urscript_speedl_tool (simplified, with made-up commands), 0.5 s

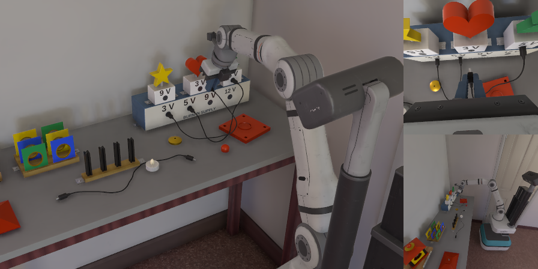R 48 812 1545, -22 91 34, 84 1 54, 11. Camera 1696, 1 54 84, 100 -2 0

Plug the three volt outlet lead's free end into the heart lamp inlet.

speedl(in_tool([0.022, 0.007, 0.075, 0.00, 0.00, 0.00]), a=5)
rq_move(254)
